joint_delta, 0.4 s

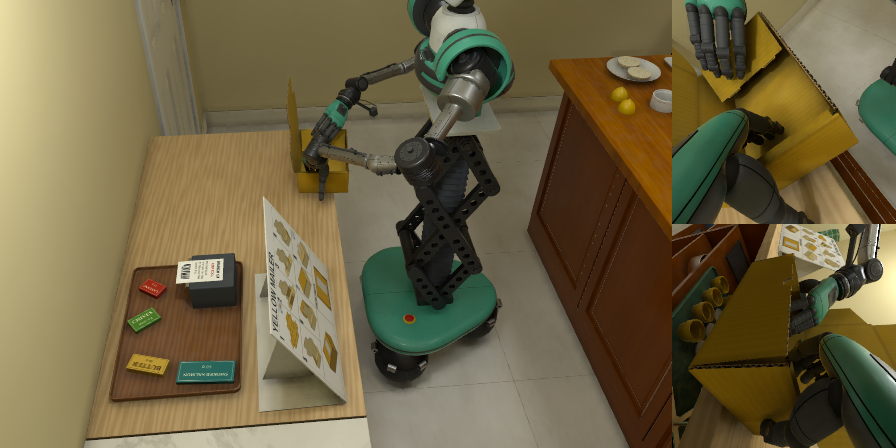R joints -14 34 -22 120 53 -32 -78, 389 -77 933, 68 12 -72, 8 97 24, 56, tips 15 11 124, 22 81 126, 4 83 125, -13 83 122, -27 85 109. L joints 52 49 -77 95 93 -56 -61, 401 121 901, 2 6 -100, 8 100 6, 96, tips 15 12 123, 21 -104 125, 4 -106 125, -13 -107 121, -28 -104 102. Torso joints 396. Base. Camera 501 1681 2126, -7 -75 -66, -100 9 0

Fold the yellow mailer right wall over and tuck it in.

R502499499498500498500501t500500500i500501500m500500500r500500500l500499500 L503492490492483494512500t500500500i500498500m500503502r500500500l500500499 B500500500
